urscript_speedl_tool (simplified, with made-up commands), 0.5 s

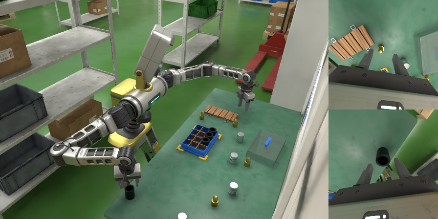R -150 975 815, -2 99 14, -99 0 -16, 61. L 484 917 1359, 0 100 0, 33 0 -94, 55. Base. Camera 1059, 1 57 82, 100 -1 0

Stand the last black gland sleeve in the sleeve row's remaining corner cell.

right: speedl(in_tool([0.003, 0.002, 0.028, 0.00, 0.00, 0.00]), a=5)
right: rq_move(115)
left: speedl(in_tool([0.000, 0.000, 0.000, 0.00, 0.00, 0.00]), a=5)
left: rq_move(128)
set_base([0.000, 0.000, 0.000])
